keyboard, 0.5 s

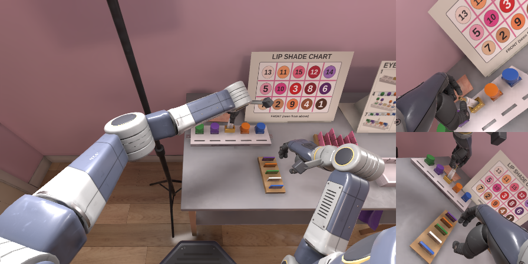R 309 565 296, 0 100 -1, -19 1 98, 43, tips 14 18 124, 23 76 125, 7 76 126, -10 40 66, -21 39 60. L 136 561 499, 0 100 -2, -10 -2 -99, 6, tips 18 -32 107, 18 -62 108, 7 -43 74, -10 -41 66, -21 -39 60. Base. Head 0 53. Camera 662, 0 80 60, 100 0 0

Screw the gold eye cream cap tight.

L> x6 thumb -1 -4 0 index 2 8 0
